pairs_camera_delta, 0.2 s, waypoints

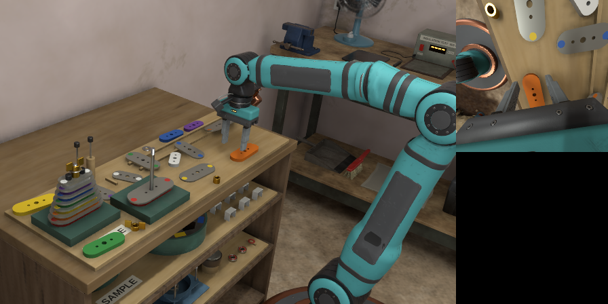R 18 -27 1564, -11 88 46, -82 -34 46, 53. Camera 772, 10 -88 -47

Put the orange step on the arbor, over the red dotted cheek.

position x=+41 y=-13 z=+54 rotation rx=+0.6 ry=+0.3 rz=-0.3
